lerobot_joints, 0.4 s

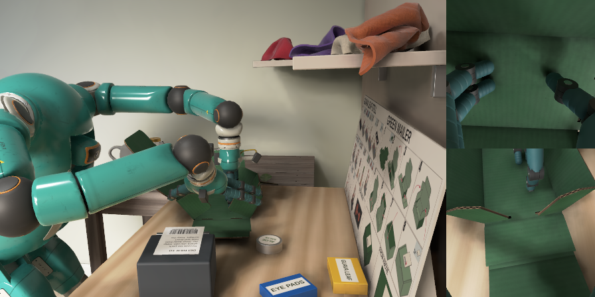R joints 57 69 -22 97 -67 69 -146, 528 -196 885, 10 76 -64, 99 -12 2, 126, tips 0 -102 126, 12 102 129, -12 102 129. L joints 113 23 -78 63 -90 86 -25, 561 -54 831, 0 0 -100, 1 -100 0, 56, tips 0 37 145, 12 -36 146, -12 -36 146. Torso joints 394. Base. Camera 595 -1070 1192, -5 98 -21, 100 4 -4
{"right_j1.pos": 56.6, "right_j2.pos": 69.0, "right_j3.pos": -21.8, "right_j4.pos": 97.4, "right_j5.pos": -66.7, "right_j6.pos": 69.3, "right_j7.pos": -146.3, "right_grip.pos": 100, "right_thumb_x.pos": 0.0, "right_thumb_y.pos": -101.8, "right_thumb_z.pos": 126.1, "right_index_x.pos": 11.5, "right_index_y.pos": 102.3, "right_index_z.pos": 129.1, "right_middle_x.pos": -11.5, "right_middle_y.pos": 102.3, "right_middle_z.pos": 128.8, "left_j1.pos": 113.0, "left_j2.pos": 22.9, "left_j3.pos": -78.0, "left_j4.pos": 62.7, "left_j5.pos": -89.9, "left_j6.pos": 86.1, "left_j7.pos": -25.3, "left_grip.pos": 44, "left_thumb_x.pos": 0.0, "left_thumb_y.pos": 36.7, "left_thumb_z.pos": 145.4, "left_index_x.pos": 11.5, "left_index_y.pos": -36.4, "left_index_z.pos": 146.4, "left_middle_x.pos": -11.5, "left_middle_y.pos": -36.1, "left_middle_z.pos": 146.3, "t1.pos": 393.6, "forward.pos": 0.0, "left.pos": 0.0, "turn_left.pos": 0.0}

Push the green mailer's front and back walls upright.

{"right_j1.pos": 55.9, "right_j2.pos": 64.7, "right_j3.pos": -25.1, "right_j4.pos": 96.2, "right_j5.pos": -70.8, "right_j6.pos": 66.2, "right_j7.pos": -147.5, "right_grip.pos": 100, "right_thumb_x.pos": 0.0, "right_thumb_y.pos": -101.5, "right_thumb_z.pos": 125.8, "right_index_x.pos": 11.5, "right_index_y.pos": 102.8, "right_index_z.pos": 128.7, "right_middle_x.pos": -11.5, "right_middle_y.pos": 101.9, "right_middle_z.pos": 128.6, "left_j1.pos": 112.0, "left_j2.pos": 22.5, "left_j3.pos": -78.3, "left_j4.pos": 62.1, "left_j5.pos": -90.1, "left_j6.pos": 85.2, "left_j7.pos": -25.8, "left_grip.pos": 45, "left_thumb_x.pos": 0.0, "left_thumb_y.pos": 38.7, "left_thumb_z.pos": 145.5, "left_index_x.pos": 11.5, "left_index_y.pos": -34.5, "left_index_z.pos": 147.2, "left_middle_x.pos": -11.5, "left_middle_y.pos": -35.1, "left_middle_z.pos": 147.3, "t1.pos": 393.0, "forward.pos": 0.1, "left.pos": -0.2, "turn_left.pos": 0.0}
